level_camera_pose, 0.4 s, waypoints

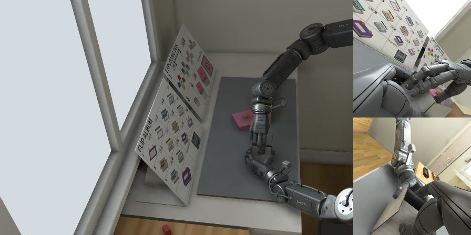R 208 1078 1125, -2 98 -22, -26 -21 -94, 57, tips 12 14 104, 17 82 106, 4 85 107, -9 49 100, -18 33 50. L 198 1085 1100, 23 9 97, 97 1 -23, 68, tips 13 2 105, 17 -79 106, 4 -79 106, -10 -81 102, -24 -84 88. Base. Camera 1901, -6 63 77, 100 10 0
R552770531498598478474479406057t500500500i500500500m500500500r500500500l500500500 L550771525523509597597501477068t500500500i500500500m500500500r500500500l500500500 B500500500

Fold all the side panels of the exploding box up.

R551762529498598478474479406057t500499500m500501500r499505503 L550771525523509597597500476053t499469499i500512501m500523496r500503500
